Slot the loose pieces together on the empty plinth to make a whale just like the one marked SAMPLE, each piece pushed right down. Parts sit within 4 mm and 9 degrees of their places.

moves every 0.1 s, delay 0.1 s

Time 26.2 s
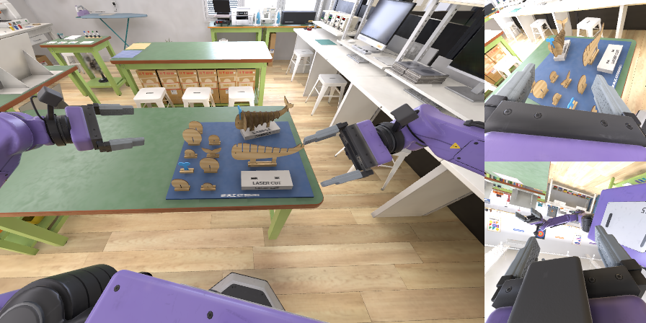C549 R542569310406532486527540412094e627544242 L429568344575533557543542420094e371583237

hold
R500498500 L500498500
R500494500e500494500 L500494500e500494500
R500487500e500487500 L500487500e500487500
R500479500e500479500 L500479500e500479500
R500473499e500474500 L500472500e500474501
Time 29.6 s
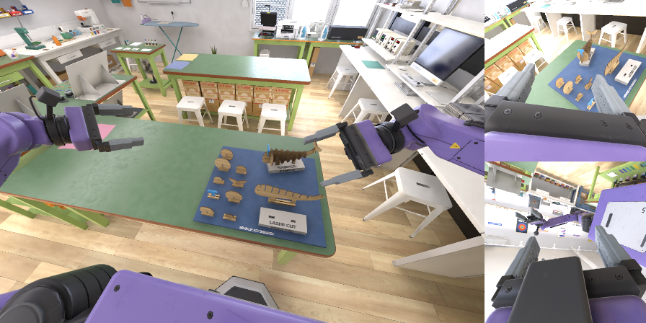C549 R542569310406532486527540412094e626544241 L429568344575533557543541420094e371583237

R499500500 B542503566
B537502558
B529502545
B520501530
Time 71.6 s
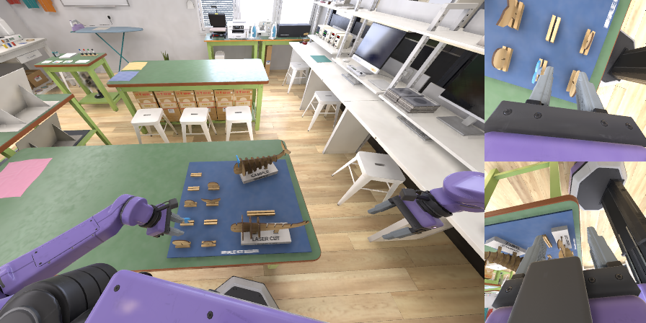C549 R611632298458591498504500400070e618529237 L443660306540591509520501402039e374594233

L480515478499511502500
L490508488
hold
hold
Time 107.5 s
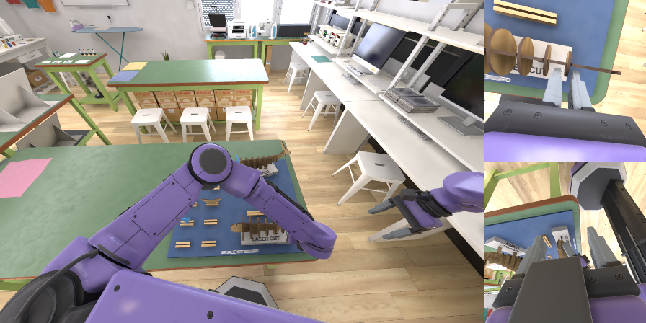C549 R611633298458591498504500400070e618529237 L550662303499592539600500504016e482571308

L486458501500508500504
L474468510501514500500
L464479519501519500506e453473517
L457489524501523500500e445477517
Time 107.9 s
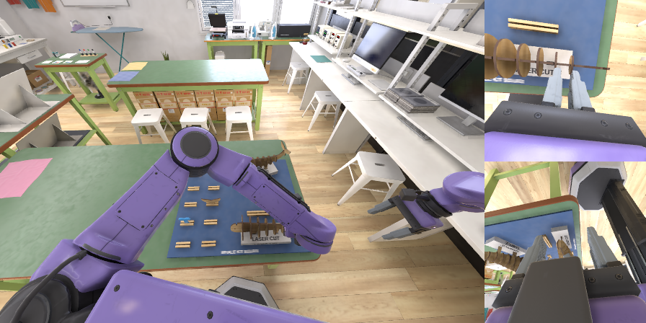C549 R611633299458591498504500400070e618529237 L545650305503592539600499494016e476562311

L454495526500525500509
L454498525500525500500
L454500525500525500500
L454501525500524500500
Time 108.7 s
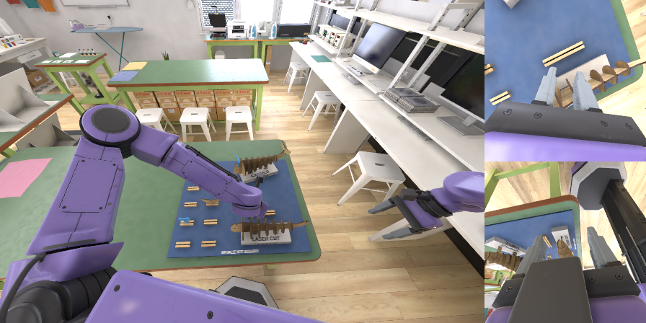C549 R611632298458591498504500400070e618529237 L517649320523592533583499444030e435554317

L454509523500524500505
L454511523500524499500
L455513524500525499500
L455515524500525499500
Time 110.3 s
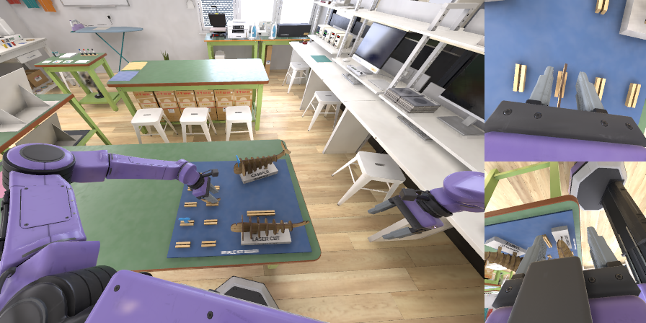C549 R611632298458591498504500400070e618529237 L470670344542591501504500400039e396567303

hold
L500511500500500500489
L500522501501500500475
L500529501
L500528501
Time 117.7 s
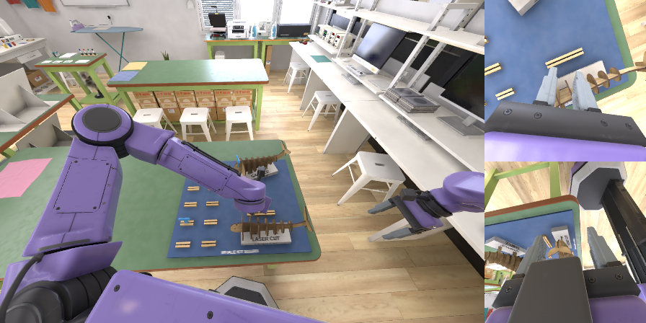C549 R611633298458591498504500400070e618529237 L517641322520591536587501450028e429553316

L431517506500524501500
L431518505500525501500
L432519503500525501500
L432521501499525500505
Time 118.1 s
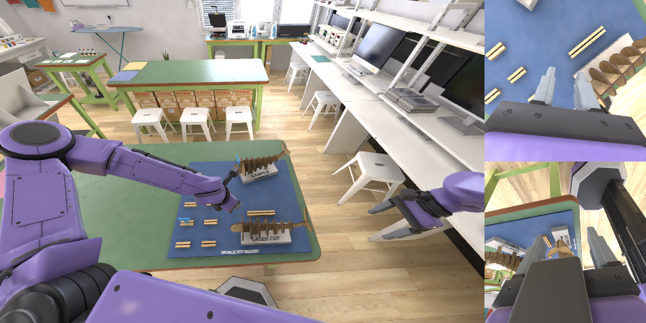C549 R611632298458591498504500400070e618529237 L492647325530591528567501425033e402556305

L432522500499524500500
L432523498500524500500
L434523496500523501500e456548431
L438524492500524501500
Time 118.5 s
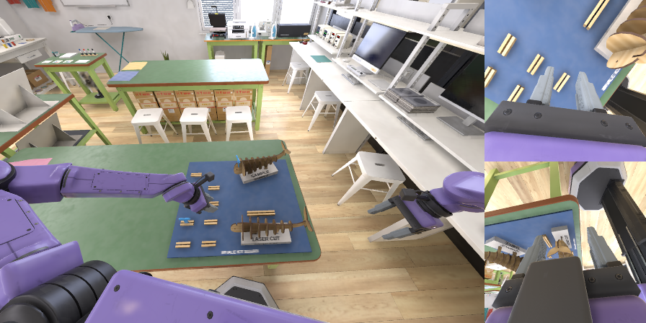C549 R611632298458591498504500400070e618529237 L472653325536591519546500411038e381563285

L438526489499524501500e477578421
L440526486498523500503
L445524485498520501500
L456518488499515501500
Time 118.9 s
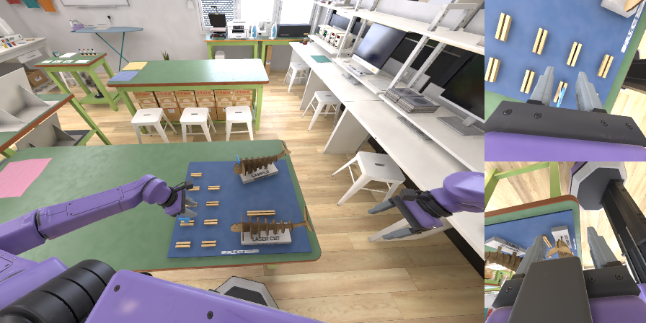C549 R611632298458591498504500400070e618529237 L449661323541591508518501402039e372586260

L472511493499510502500
hold
hold
hold
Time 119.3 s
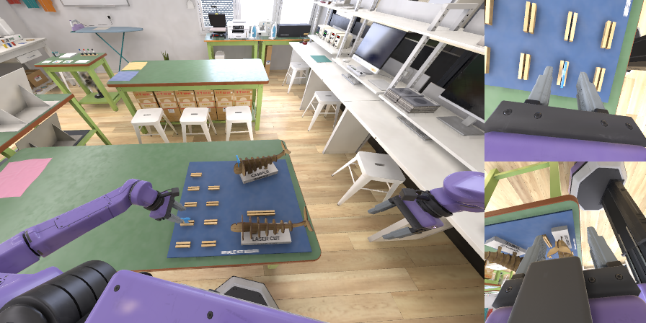C549 R611632299458591498504500400070e618529237 L438666320541591502504500400041e372591252

hold
hold
hold
L500512500500500500487
L500523500500500500473
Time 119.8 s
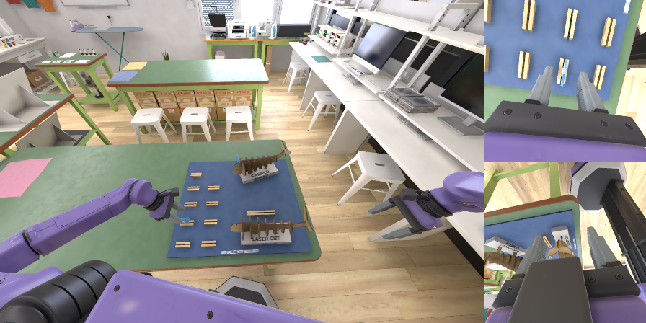C549 R611632298458591498504500400070e618529237 L438666320540592501504500400041e372591252

L500530500
L499528500
L499520500
hold
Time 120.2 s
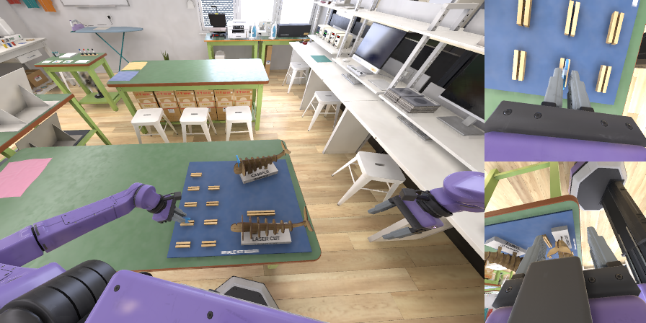C549 R611632298458591498504500400070e618529237 L438674320540592501503500400014e372589257

hold
L500500500501500500486
L500500500
hold
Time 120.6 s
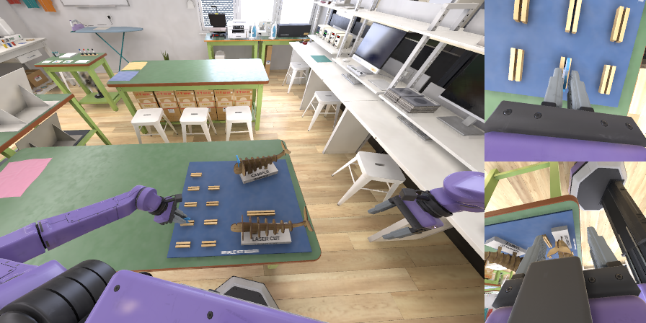C549 R611632298458591498504500400070e618529237 L438677320540592501504500400009e372588258

hold
L500498501
L500486502500499500500
L500473506500497500500
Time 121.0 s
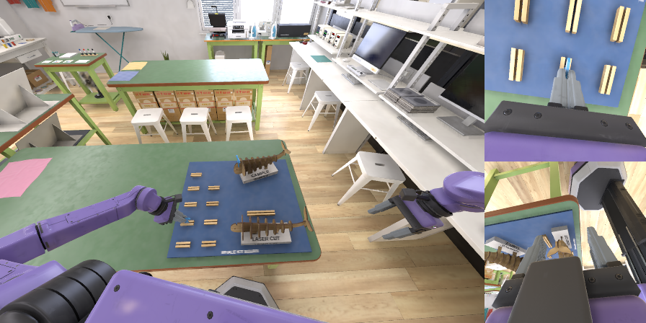C549 R611632298458591498504500400070e618529237 L438677320540591502504500400003e372588258

L501469523500490500500
L504472541500483500500
L509475553500478500500
L514474556500475500500
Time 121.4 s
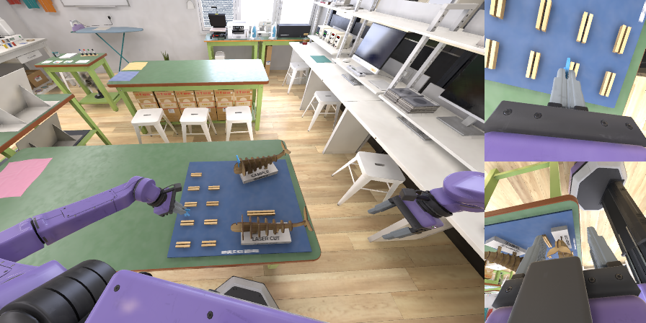C549 R611632299458591498504500400070e618529237 L439667328540592506515500401003e372587259

L520470552501474500500
L528466545501473500500
L537464533501473499500
L544463523500474499500
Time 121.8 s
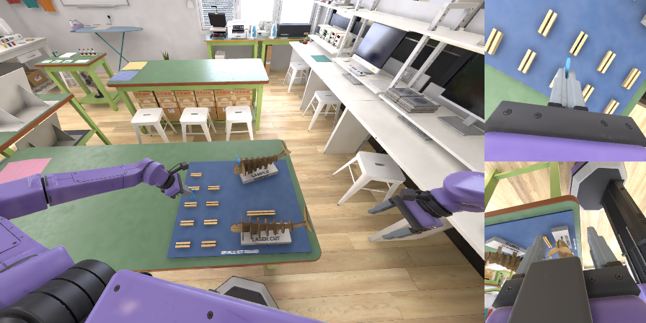C549 R611632298458591498504500400070e618529237 L443659342536592516540500408003e376568277

L548464510500474499500
L550466499500474499500
L550471486500474499500
L548474477501474499500
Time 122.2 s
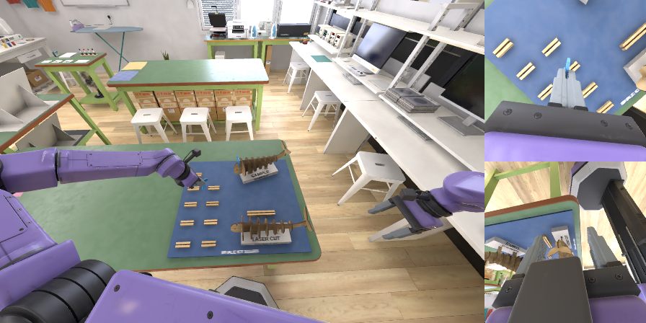C549 R611632298458591498504500400070e618529237 L460646348529592527568500426003e385556287

L546479469501474500500
L544482463500474500500
L541487459500474499500
L539490455500474499500
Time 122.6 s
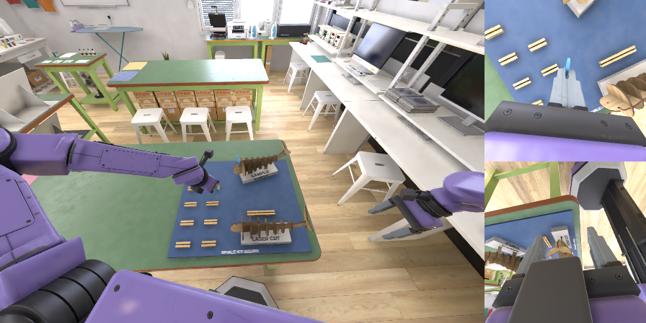C549 R611632298458591498504500400070e618529237 L475639338520592535586501449003e394547295

L536493452500474499500
L534495450500474499500
L532497449500474499500
L530499449500474500500
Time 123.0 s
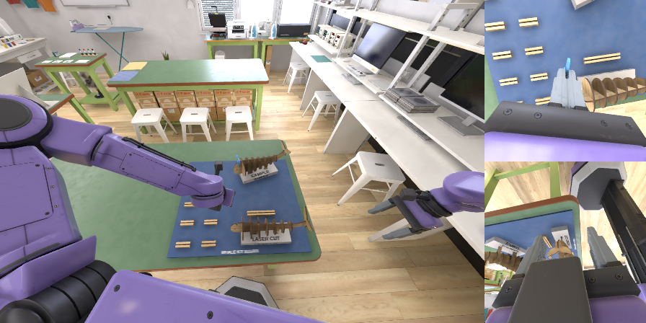C549 R611632298458591498504500400070e618529237 L487636322509591540597500476003e409542303

L526500453500477500500
L520501461499482500500
L512501475499489499500
hold
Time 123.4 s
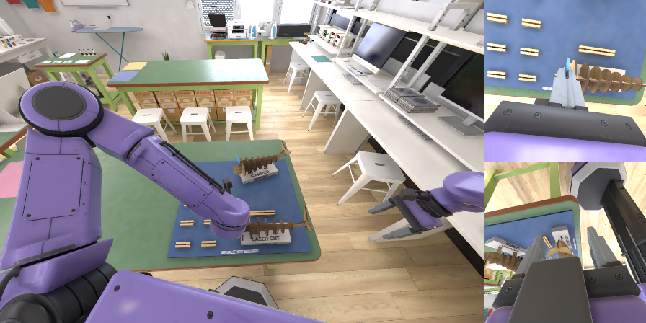C549 R611632298458591498504500400070e618529237 L495636309500591541600500499003e429540310

L501500496
hold
hold
hold
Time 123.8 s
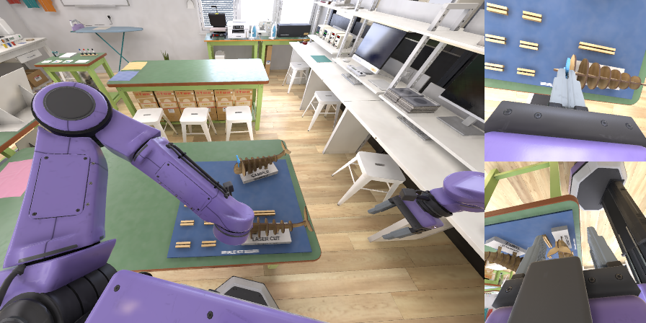C549 R611632298458591498504500400070e618529237 L496637306499591540600500504003e433540311

hold
L500505500
L500510500
L500515500
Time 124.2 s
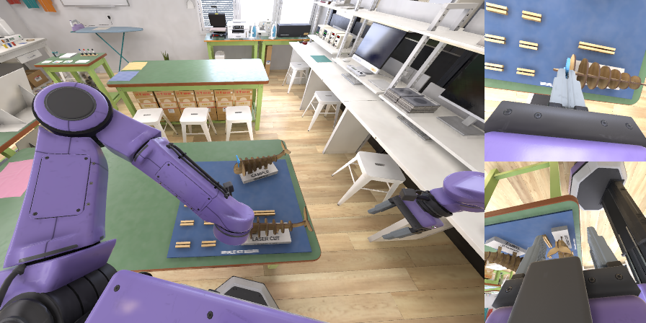C549 R611632298458591498504500400070e618529237 L496637306499591540600500504003e432541311

L500517500
L500518500
L500518499
L499517500
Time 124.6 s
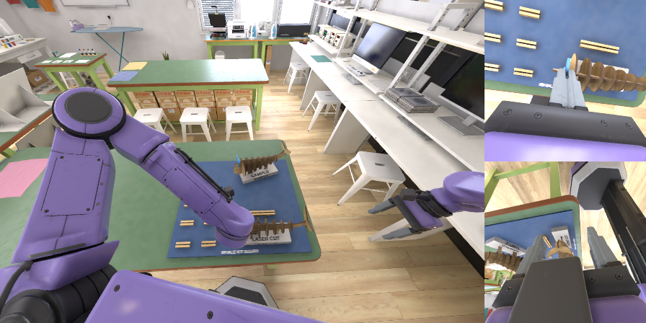C549 R611632298458591498504500400070e618529237 L497642306499592540600500504003e435543313

L500515500
L500510500
hold
hold
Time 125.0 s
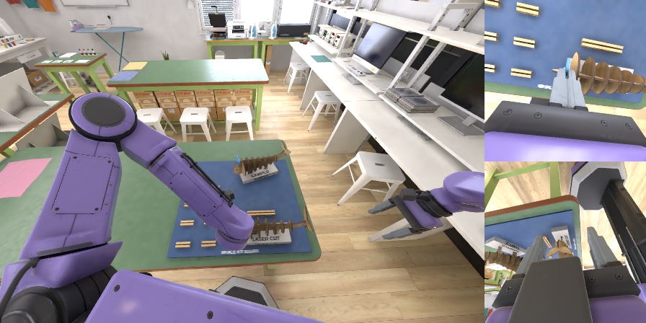C549 R611632298458591498504500400070e618529237 L496647306499591541600500504003e438547315

L500502499500500500500
hold
hold
L500501500
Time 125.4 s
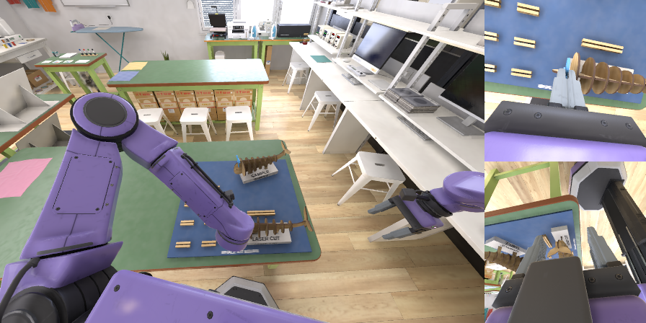C549 R611632299458591498504500400070e618529237 L496647306498591541600500504003e438547315

L500501500499500500513
hold
hold
L500500500500500500500
L500492498
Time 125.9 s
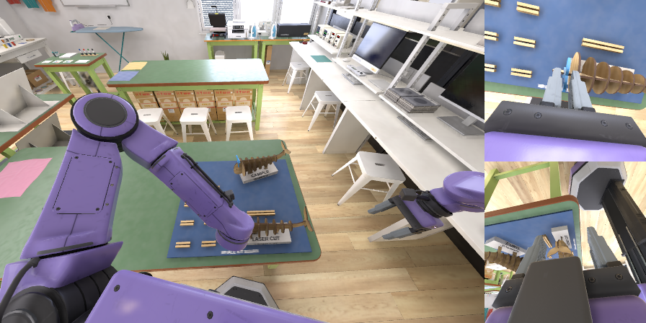C549 R611632298458591498504500400070e618529237 L496648305498591540600500504016e438547315

L500479496
L500462494500500500507
L499448494
L495440498500500500524
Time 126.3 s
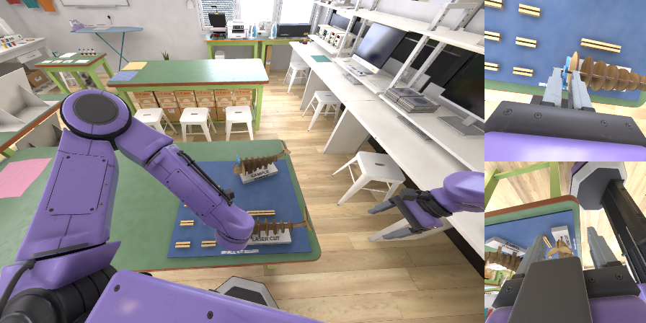C549 R611632298458591498504500400070e618529237 L496642305498591541600500504018e436544313

L488438508
L479445521500500500518
L469456533
L464471537500500500510
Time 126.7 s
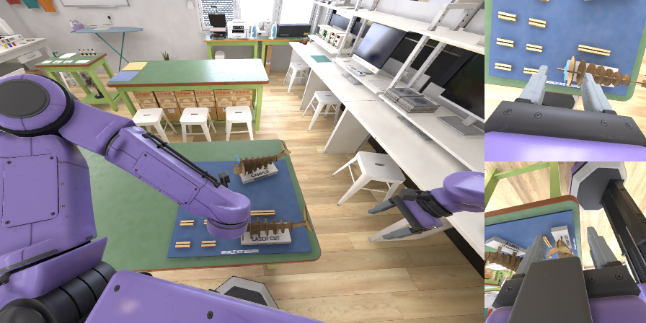C549 R611632299458591498504500400070e618529237 L494625305499591541600500504056e422535305

L465484534
L473493525
L484498514
hold
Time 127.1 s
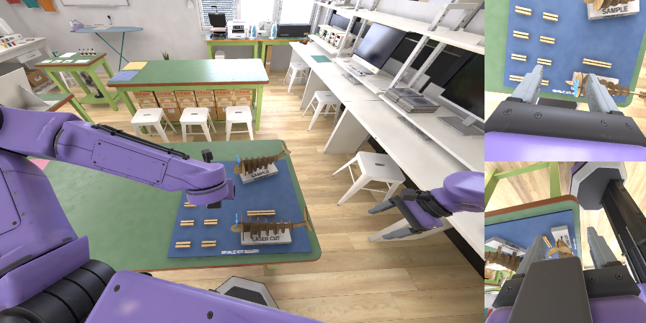C549 R611632298458591498504500400070e618529237 L483615317499592540600499504070e404537297

L498500502
hold
hold
hold
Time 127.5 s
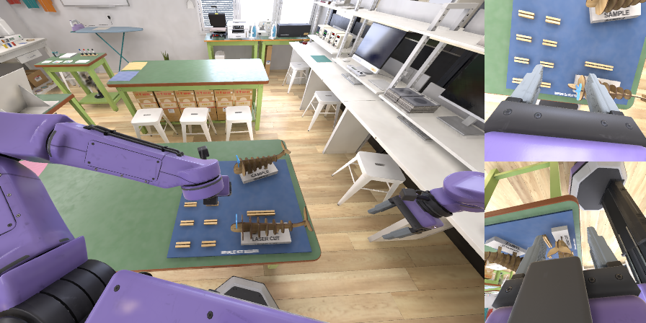C549 R611632298458591498504500400070e618529237 L481615319499591541600500504070e402538296

hold
hold
hold
hold
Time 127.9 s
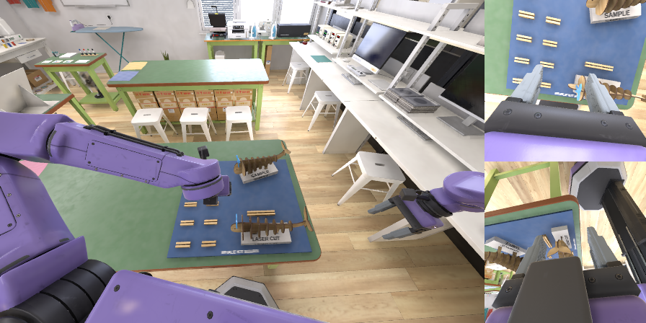C549 R611632298458591498504500400070e618529237 L481615319499591541600500504070e402538296

hold
hold
hold
hold
